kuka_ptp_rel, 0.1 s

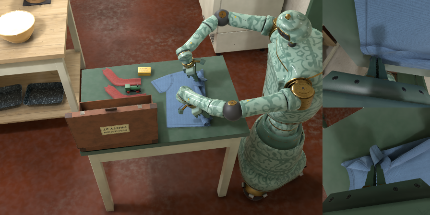R joints 109 18 -121 69 -86 99 -167, 526 -144 54, -38 1 -93, 5 100 -1, 4. L joints 96 15 -107 62 162 -121 86, 481 116 39, -60 0 -80, 1 -100 0, 3. Torso joints 253. Base. Camera 687 1314 1542, 2 -64 -77, -100 -1 -2

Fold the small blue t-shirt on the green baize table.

R: PTP_REL {A1 -0.46, A2 -0.26, A3 -0.10, A4 -0.83, A5 0.00, A6 -0.04, A7 -0.49}
R: GRIP(6.4)
L: PTP_REL {A1 -0.74, A2 -0.49, A3 0.85, A4 -1.24, A5 -0.31, A6 -0.91, A7 0.19}
L: GRIP(0.0)
